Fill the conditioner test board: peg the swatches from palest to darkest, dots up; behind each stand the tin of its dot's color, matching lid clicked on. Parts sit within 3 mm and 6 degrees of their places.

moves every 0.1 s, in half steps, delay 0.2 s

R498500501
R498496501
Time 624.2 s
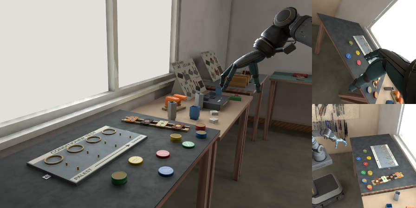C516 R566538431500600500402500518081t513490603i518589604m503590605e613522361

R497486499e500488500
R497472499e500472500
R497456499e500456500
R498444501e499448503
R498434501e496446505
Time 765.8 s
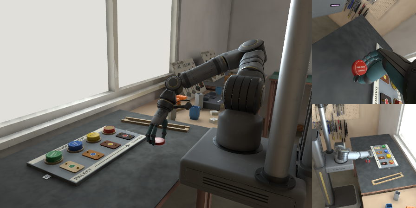C516 R505595468500600500434500425047t513510604i518570606m503570605e592516485

R391496583500532500500
R391500583501532502500
R391500583501532502500
R394502584501532502500
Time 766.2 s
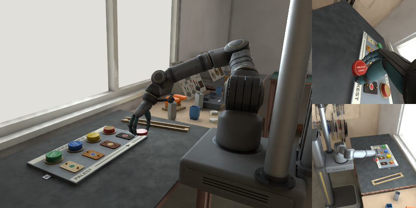C516 R488592481501600499422500438047t513510604i518570606m503570605e580517489

R394502584501532502500
R396502583503532501500
R400506578502530499500
R411510569502528499500
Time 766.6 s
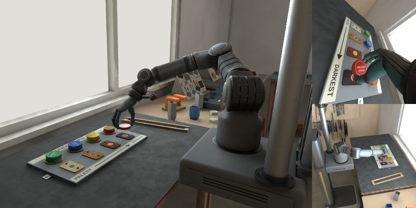C516 R470592495500600499412500453047t513510604i518570606m503570605e566520492

R425516558500524500500
R448520542503516501500
R469522526503510501500
R485516514
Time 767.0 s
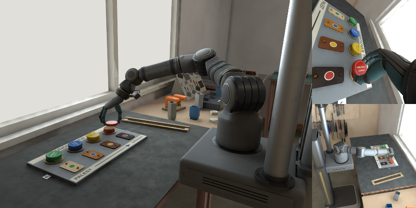C516 R456594506500600499406500467047t513510604i518570606m503570605e551526491

hold
hold
hold
hold
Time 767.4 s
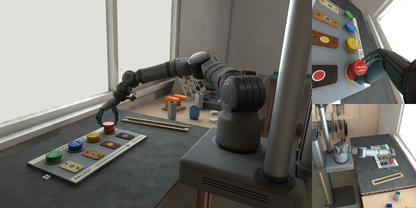C516 R453596508500600500405500469047t513510604i518570606m503570605e547529491

hold
hold
R502498499
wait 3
R503508501
R503516501
R503524501
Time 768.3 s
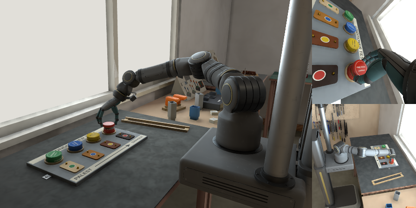C516 R453596508500600500405500469047t513510604i518570606m503570605e547529491

R503522501
hold
R500508500
R500502500
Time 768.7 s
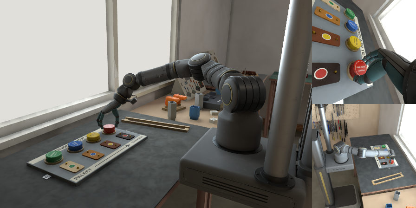C516 R453600508500600500405500469047t513510604i518570606m503570605e547530491

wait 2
Rt500504500i499496500
Rt500501500i500499500m500499500
Rt500499500i500501500m500501500
Rt500499500m500502500
Rt500498500i500502500m500503500
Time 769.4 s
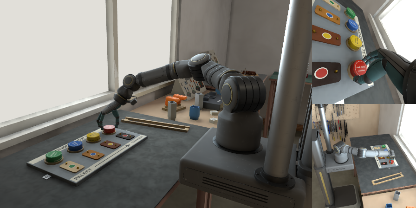C516 R453600508500600500405500469048t513509604i518570606m503570605e547531491

Rt500498500i500503500m500503500
Rt500497500i500504500m500503500
Rt500496500i500502500
Rt500497500
hold
R500496500
R499484498
R497472499
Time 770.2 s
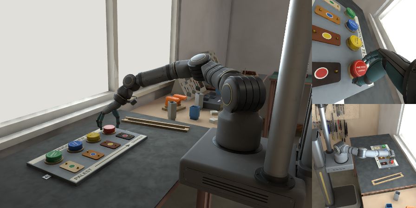C516 R453600508500600500405500469058t513504604i518575606m503574605e547531491

R497472499
hold
hold
hold
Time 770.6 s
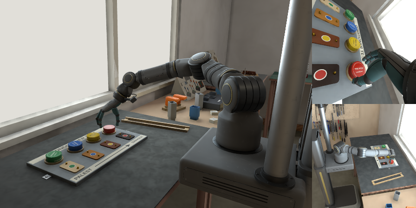C516 R453597508500600500405500469058t513504604i518575606m503574605e547529491

hold
Rt500506500i500496500m500494500
Rt500512500i500490500m500489500
Rt500512500i500489500m500488500
Rt500511500i500489500m500489500
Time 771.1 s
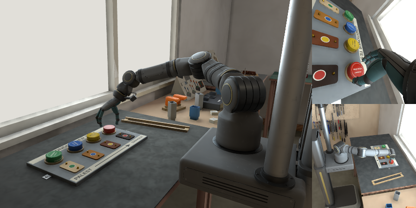C516 R453596508500600500405500469053t513507604i518573606m503571605e547529491

Rt500503500i500495500m500495500
Rt500503500i500495500m500496500
Rt500501500i500498500m500499500
Rt501508499i500493499m500496499
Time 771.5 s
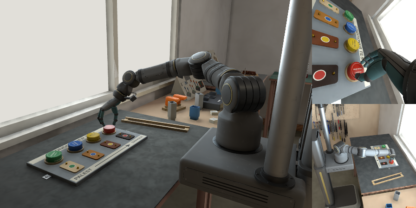C516 R453596508500600500405500469030t513518605i518560606m503559605e547529491

Rt500501500i500499500m500499500
Rt500506499i500495499m500497499
R500502500t500499500i500502500m500501500
R500506500t500499500
R500512500
R500514500
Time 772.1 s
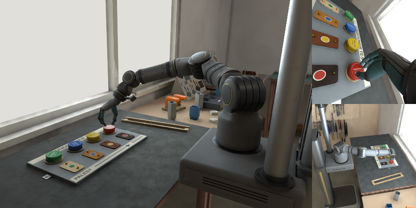C516 R453596508500600500405500469022t513522604i518556605m503557605e547529491

R500514500
R500514500
R500520500
R500524500
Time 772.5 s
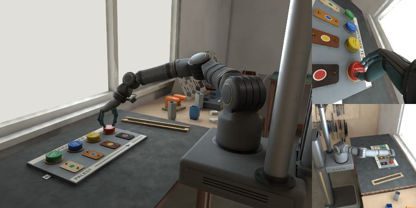C516 R453598508500600500405500469025t513520604i518558605m503558605e547530491

R501528502
R503532501t500500501
R503536501t500503500i500499500
R503542501t501508498i500495499m500498499
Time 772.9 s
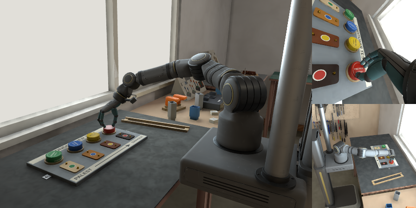C516 R453598508499600500405500470025t513520604i518558605m503558605e547530491

R497504502500500500500t501514497i499491498m500496499
R498502501t501515497m500495499
hold
R504502502500500500500t501507498i500493499
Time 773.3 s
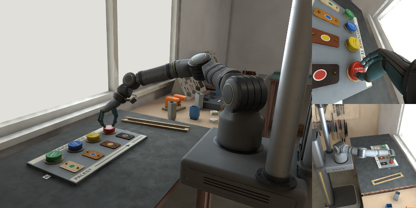C516 R453598508500600500405500470018t513526603i517557604m503556604e546531491

hold
hold
Rt499487504i500507502m500503502
Rt499484504i500510502m500506502
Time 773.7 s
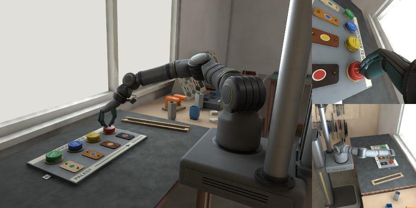C516 R453599508500600500405500470003t514536600i517548603m503553604e547530491

Rt499486503i500510502m500507502
Rt499491501i501508501m500506501
R502500499t499492501i501507501m500506501
R502492499t499487501i501513501m500511501
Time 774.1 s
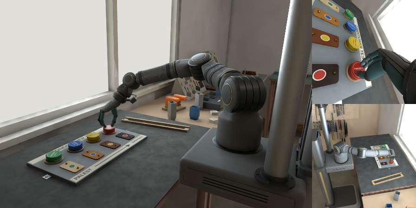C516 R453598508499600500405500470020t513524604i517556605m503557605e547530491

R502478499t499481500i500519500m500518500
R502454499t500479499i500522498m500521499
R507430496t500487499i500512499m500513499
R520410486t501494500i500504500m500504500
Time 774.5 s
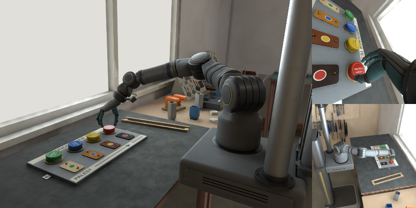C516 R453597508500600500405500469050t512509605i518572606m503571606e547530491

R538400473i500498500
R559406458t500501500i500498500m500498500
R573422447t500501500i500499500
R574442444
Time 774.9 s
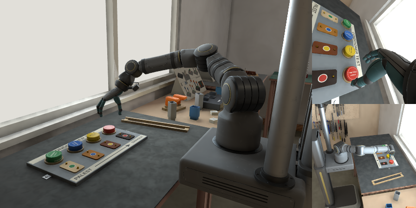C516 R457582505499600500405500470067t513499604i518579605m503579605e552522490

R565460450
R548474463
R532484476
R516490488
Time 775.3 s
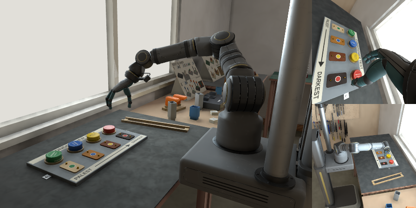C516 R468573497499600501405500470065t513500604i518579605m503578605e565510487

R507496496
hold
hold
hold
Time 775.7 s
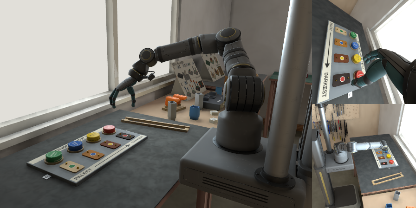C516 R471571495500600500405500470065t513500604i518579605m503578605e569507486

R500500500
hold
hold
hold
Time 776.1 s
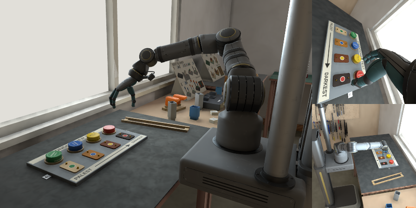C516 R471571495500600500405500470065t513500604i518579605m503578605e569507486

hold
hold
hold
hold
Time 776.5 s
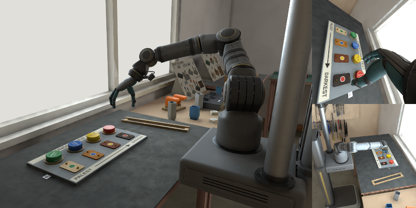C516 R471571495500600500405500470065t513500604i518579605m503578605e569507486

done
